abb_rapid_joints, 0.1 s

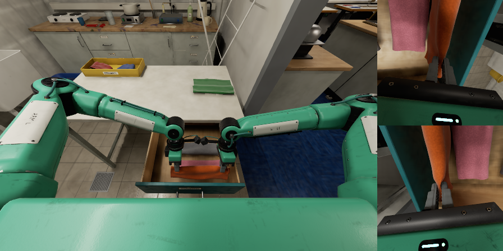R joints 84 42 -110 128 -87 76 -7, 329 -152 818, -37 0 -93, 93 0 -37, 7. L joints 87 25 -111 120 99 -71 1, 333 51 818, -38 0 -93, -93 0 38, 9. Torso joints 599. Base. Head 0 52. Camera 131 -1 1384, 62 0 -79, 0 -100 0
T_ROB_R: MoveAbsJ [83.9,42.3,-109.9,127.7,-86.8,75.8,-6.9], vmax, fine, tool0;
T_ROB_R: g_MoveTo 7.5;
T_ROB_L: MoveAbsJ [86.7,24.7,-111.4,120.2,98.6,-70.5,0.8], vmax, fine, tool0;
T_ROB_L: g_MoveTo 9.4;
Set_torso [599.5];
Set_base [0.0,0.0,0.0];
Set_head [-0.1,51.6];

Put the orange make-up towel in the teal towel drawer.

T_ROB_R: MoveAbsJ [83.3,42.0,-110.2,127.4,-87.4,75.4,-6.8], vmax, fine, tool0;
T_ROB_R: g_MoveTo 5.2;
T_ROB_L: MoveAbsJ [86.2,24.7,-111.7,119.9,98.0,-70.3,0.6], vmax, fine, tool0;
T_ROB_L: g_MoveTo 5.3;
Set_base [0.1,0.2,0.0];
Set_head [0.0,51.6];
